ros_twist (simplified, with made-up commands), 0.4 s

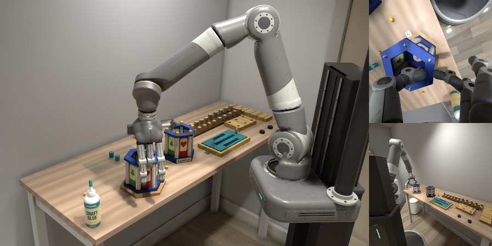R 527 -88 130, 1 -8 -100, -23 97 -8, 13, tips 0 -21 159, 30 94 176, 0 15 161, -30 95 177. Base. Camera 524 1062 788, -10 -91 -40, -100 9 4

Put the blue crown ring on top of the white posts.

twist: {linear: {x: 0.000, y: 0.000, z: -0.009}, angular: {x: 0.00, y: -0.02, z: 0.00}}
gripper: {position: 0.011}
thumb: {thumb_x: 0.000, thumb_y: -0.023, thumb_z: 0.011}
index: {index_x: 0.000, index_y: 0.000, index_z: 0.000}
middle: {middle_x: 0.000, middle_y: 0.033, middle_z: 0.016}
ring: {ring_x: 0.000, ring_y: 0.000, ring_z: 0.000}
cmd_vel: {linear: {x: 0.000, y: 0.000}, angular: {z: 0.000}}
